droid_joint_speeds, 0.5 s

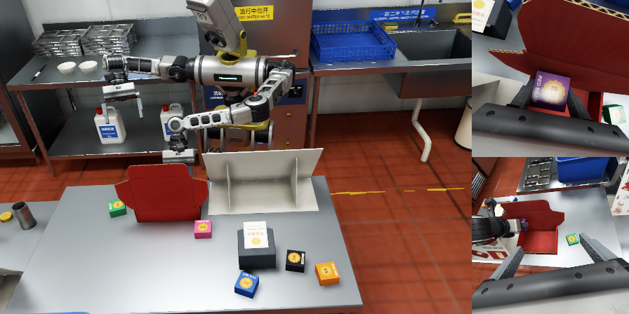R joints -6 93 32 122 -81 66 12, 431 -315 1147, 64 30 -71, 42 -91 0, 110. L joints 91 -9 -97 66 -119 84 91, 543 -90 960, 52 12 -85, 23 -97 0, 59. Torso joints 410. Base. Camera 1507 347 1867, -77 -18 -61, -20 98 -5

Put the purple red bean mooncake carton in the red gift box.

[0.00, 0.00, 0.00, 0.00, 0.00, 0.00, 0.00, 0.00, -0.17, -0.06, -0.12, -0.10, -0.11, -0.13, 0.07, 0.55, 0.000, 0.000, 0.000, 0.000]
